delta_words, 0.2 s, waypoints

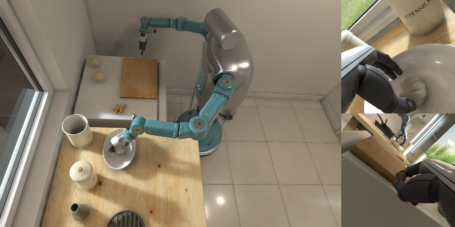R -89 1222 1332, -7 88 -46, -13 -47 -87, 0, tips 32 78 95, 28 106 124, 5 40 64. L -150 1143 505, 0 100 0, 92 0 39, 55, tips 15 -11 125, 21 -80 125, 4 -81 125. Camera 2086, 9 84 54, 99 -11 0

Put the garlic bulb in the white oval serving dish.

R right 0t500500500i501504498m500501500 L right 6 up 36 away 25 ccw 2 tipright 1 open 12t500507500i500491500m500492500
